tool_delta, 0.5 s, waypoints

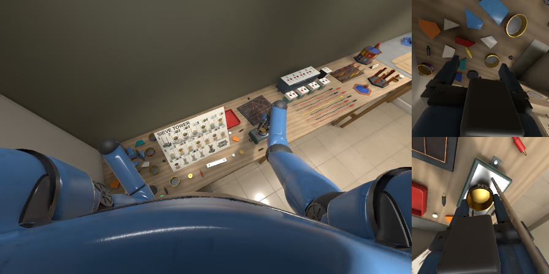R 395 791 501, 0 100 0, 90 0 -44, 58. L -401 740 242, 0 100 0, 80 0 60, 94. Base. Camera 883, 0 87 49, 100 0 0

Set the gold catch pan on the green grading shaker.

R495503502500500500490 L500500501500500500500 B501501500
